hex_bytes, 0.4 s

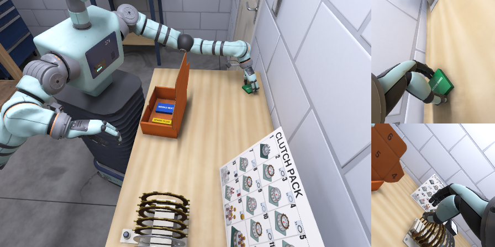R -213 477 332, 37 93 2, 93 -37 4, 26, tips 13 20 104, 18 59 105, 4 59 105. L 327 729 845, 20 97 10, -44 0 90, 53, tips 13 -5 105, 18 -71 106, 4 -72 105. Base. Camera 745, -1 77 64, 100 1 0

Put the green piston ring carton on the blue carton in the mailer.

800800800800800800AE68008008008008008008008008007C980A707800800800855800800800800800800800800800800800800
